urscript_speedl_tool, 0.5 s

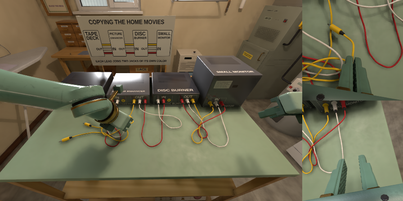R 378 279 248, 1 89 45, 100 -1 0, 22. L -97 370 280, 24 90 37, 84 -1 -54, 2. Base. Head 0 41. Camera 452, 0 66 75, 100 0 0

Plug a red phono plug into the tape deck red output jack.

speedl(in_tool([0.000, 0.000, 0.000, 0.00, 0.00, 0.00]), a=5) # right
rq_move(203) # right
speedl(in_tool([-0.116, -0.005, 0.034, 0.01, 0.00, 0.00]), a=5) # left
rq_move(254) # left
set_base([0.000, 0.000, 0.000])
set_head([0.00, 0.00])
